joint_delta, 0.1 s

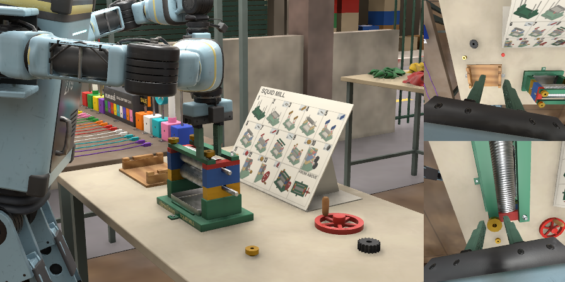R joints 97 29 -93 106 -96 86 -47, 423 -98 186, 0 0 -100, 83 55 0, 39. L joints 121 69 -98 113 100 -96 -121, 400 361 319, 0 0 -100, 26 -96 0, 38. Torso joints 501. Base. Camera 421 -1522 544, 1 97 -23, 100 -1 -2

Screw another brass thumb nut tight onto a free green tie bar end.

R504500496500503497241500
